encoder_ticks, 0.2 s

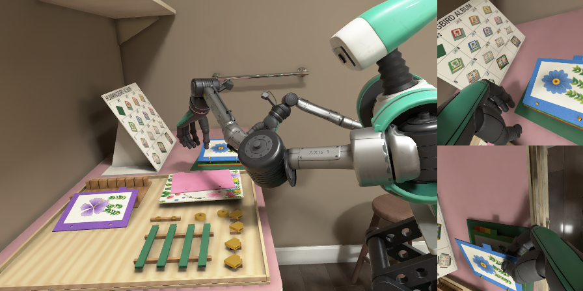R joints 14 60 23 114 83 -72 129, 576 -343 55, 61 77 -19, 18 -37 -91, 0, tips 16 39 124, 22 55 125, 5 52 125, -12 49 121, -27 51 109. L joints 100 -3 -53 61 54 -76 26, 667 -147 97, -9 -18 -98, -86 51 -2, 31, tips 15 -24 125, 21 -70 125, 3 -70 125, -13 -71 121, -28 -72 109. Torso joints 85. Base. Camera 262 896 385, 31 -92 -26, -95 -30 -7
2213,2727,2309,3351,2990,1233,3510,0,16,39,124,22,55,125,5,52,125,-12,49,121,-27,51,109,3181,2011,1448,2741,2659,1178,2343,31,15,-24,125,21,-70,125,3,-70,125,-13,-71,121,-28,-72,109,85,0,0,2048

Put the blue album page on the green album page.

2212,2726,2310,3351,2990,1233,3510,3,16,38,124,22,57,125,5,55,124,-12,53,121,-27,55,109,3181,2011,1448,2741,2659,1178,2343,31,15,-24,125,21,-70,125,3,-69,125,-13,-70,122,-28,-72,109,85,0,0,2048
